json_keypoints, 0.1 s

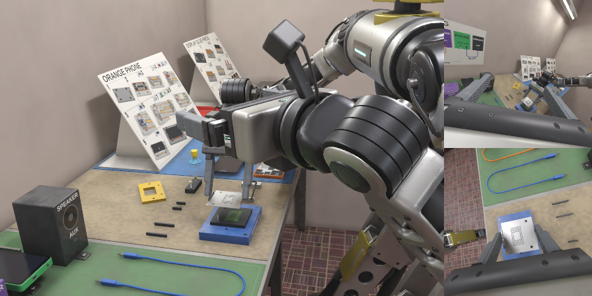R 360 -8 78, 12 50 -86, 97 -24 0, 67. L 334 289 333, 55 -83 -7, -83 -56 5, 110. Base. Camera 316 776 466, 6 -94 -35, -100 -4 -5
{"right": {"points": [345.3, -67.3, 181.2, 318.0, 2.7, 78.0, 402.3, -18.0, 78.2]}, "left": {"points": [267.6, 388.8, 340.9, 279.9, 253.0, 335.8, 387.8, 325.2, 329.3]}, "base": [0.0, 0.0, 0.000]}

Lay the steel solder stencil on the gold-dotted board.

{"right": {"points": [339.0, -67.0, 168.1, 315.9, 2.0, 65.3, 390.5, -16.1, 65.0]}, "left": {"points": [267.7, 388.7, 340.8, 280.0, 252.9, 335.7, 387.9, 325.2, 329.2]}, "base": [-0.1, 0.0, 0.000]}
